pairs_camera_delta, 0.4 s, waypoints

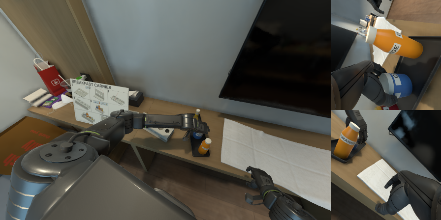R 377 305 503, 7 51 86, 35 -82 46, 27, tips 12 12 105, 12 67 106, 5 37 62, -8 34 55, -18 33 50. L 209 130 681, 9 25 96, -98 -14 12, 52, tips 13 -8 105, 18 -72 105, 3 -72 105, -10 -68 103, -23 -69 92. Base. Camera 657, 0 -67 -74

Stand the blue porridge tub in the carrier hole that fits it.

R: position x=+0 y=+0 z=+0 grip=+1 thumb thumb_x=+0 thumb_y=+0 thumb_z=+0 middle middle_x=+0 middle_y=+0 middle_z=-1 ring ring_x=+0 ring_y=+0 ring_z=-1 little little_x=+0 little_y=+0 little_z=+0 | L: position x=+0 y=-23 z=-25 rotation rx=+0.0 ry=+0.0 rz=+0.0 grip=-15 thumb thumb_x=+1 thumb_y=-20 thumb_z=-2 index index_x=+0 index_y=+13 index_z=-1 middle middle_x=+0 middle_y=+7 middle_z=-1 ring ring_x=+0 ring_y=+2 ring_z=-1 little little_x=+0 little_y=-1 little_z=+0 | base forward=+0 left=+0 turn_left=+0.0
